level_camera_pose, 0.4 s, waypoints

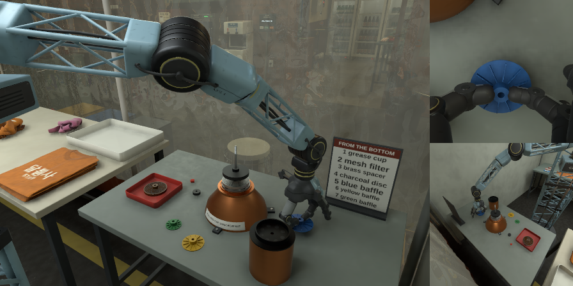R 256 659 792, 1 100 1, 86 -1 51, 16, tips 0 -21 157, 30 96 176, 0 18 159, -30 100 174. Camera 693, -1 42 91, 100 3 0
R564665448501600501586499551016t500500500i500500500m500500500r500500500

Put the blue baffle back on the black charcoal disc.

R555645453500600500586500551001t500513493i500498501m500476486r500499500
